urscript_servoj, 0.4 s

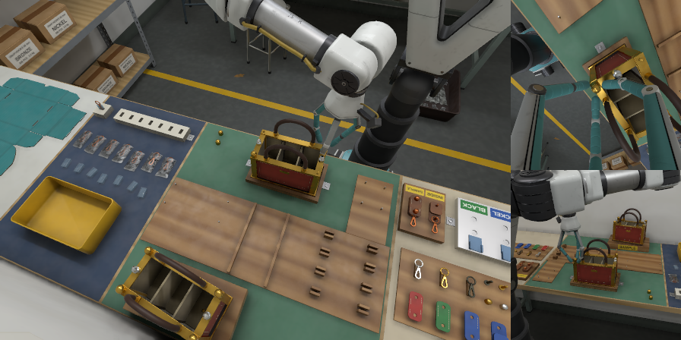R joints 101 49 -111 134 -96 80 -41, 304 -153 132, 1 -8 -100, 59 -81 7, 24, tips 0 -19 199, 16 9 199, -16 9 200. Torso joints 394. Base. Camera 773 -84 740, -44 -28 -86, -49 87 -4
servoj([1.7652, 0.8471, -1.9393, 2.3387, -1.6754, 1.4046, -0.7130])
rq_move(219)
set_thumb([0.000, -0.019, 0.199])
set_index([0.016, 0.009, 0.199])
set_middle([-0.016, 0.009, 0.200])
set_torso([0.394])
set_base([0.000, 0.000, 0.0000])

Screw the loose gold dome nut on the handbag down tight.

servoj([1.7561, 0.9341, -1.9305, 2.3431, -1.6644, 1.3421, -0.8704])
rq_move(220)
set_middle([-0.015, 0.008, 0.200])
set_base([0.000, 0.000, -0.0002])
